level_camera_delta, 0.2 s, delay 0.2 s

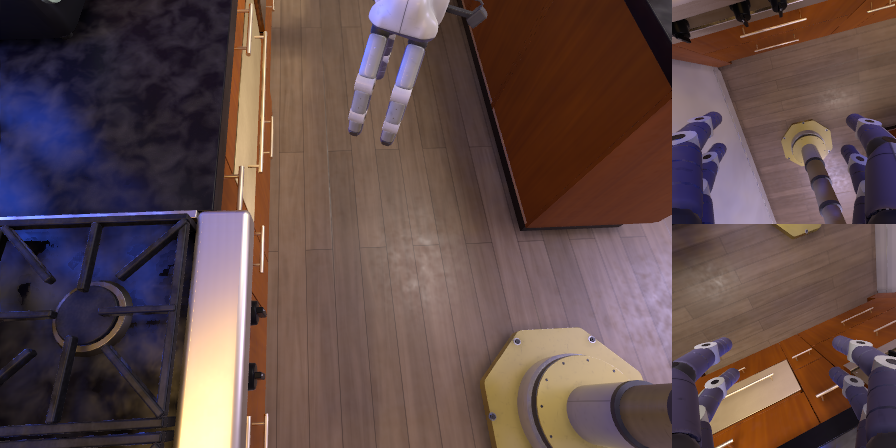R 103 564 525, -12 97 -21, -29 -23 -93, 168, tips 29 -99 235, 29 94 235, -29 94 235, -29 -94 235. L 171 470 -177, 0 100 0, 19 0 98, 202, tips 29 117 235, 29 -117 234, -29 -117 234, -29 117 234. Camera 1481, 2 91 42, 100 -2 0

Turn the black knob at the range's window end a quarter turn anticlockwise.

R476517459470516511471t500514500i500482500m500482500r500518500 L500500500500500500500
